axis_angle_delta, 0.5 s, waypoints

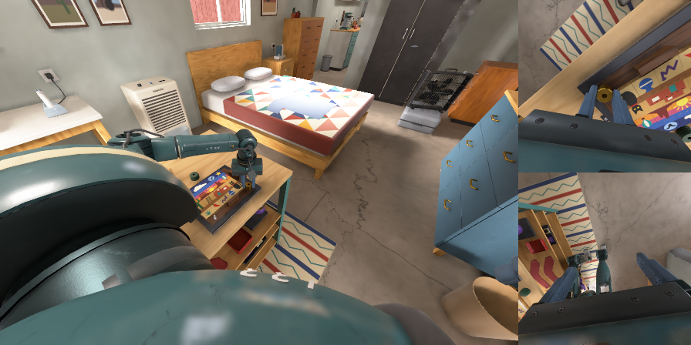R 356 -216 319, 0 0 -100, 0 -100 0, 110. L 430 386 51, 0 -1 -100, -65 76 0, 27. Base. Head 39 44. Camera 93 52 573, 56 46 -69, 64 -77 0

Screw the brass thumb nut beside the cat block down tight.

right position: 0.0 0.0 0.0
left rotation: -0.01 0.00 -1.00 36.5; gripper: 0.0
base: 0.0 0.0 0.0
